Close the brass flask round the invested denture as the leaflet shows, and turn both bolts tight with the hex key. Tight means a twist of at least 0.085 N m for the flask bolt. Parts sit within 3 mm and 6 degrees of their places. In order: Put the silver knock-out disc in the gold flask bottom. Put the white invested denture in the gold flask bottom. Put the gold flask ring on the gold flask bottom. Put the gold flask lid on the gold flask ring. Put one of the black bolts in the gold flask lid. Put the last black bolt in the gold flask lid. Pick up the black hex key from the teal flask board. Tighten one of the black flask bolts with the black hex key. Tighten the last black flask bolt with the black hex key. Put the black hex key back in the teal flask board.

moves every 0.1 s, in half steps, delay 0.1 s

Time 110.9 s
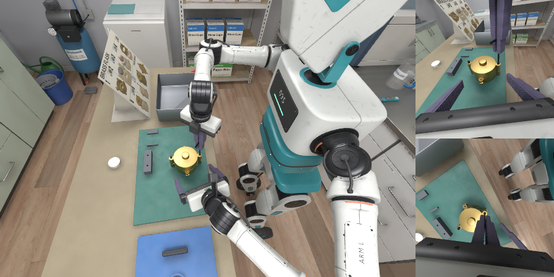C554 R502649353500600500586500449005e510593426 L496660331467557575592500540128e573611230

hold
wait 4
R498500498500544500500
R498500498498588500500
R498500500498600502500
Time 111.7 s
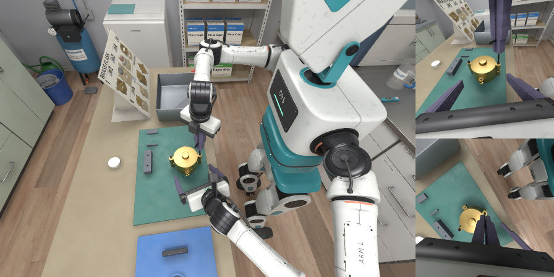C554 R502649353500600501572500430005e510593426 L496660331467557575592500540128e573611230

R498500500498600502500
R498500500500602500500
R498500500500602500500
R500500500500602500500
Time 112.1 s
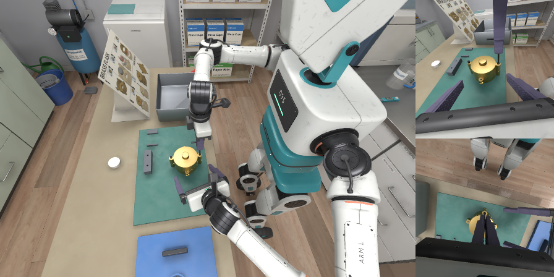C554 R502649353500600501502501400005e510593426 L496660331467557575592500540128e573611230

R500500500498602502500
R500500500498602502500
R500500500500602500500
R500500498500602500500
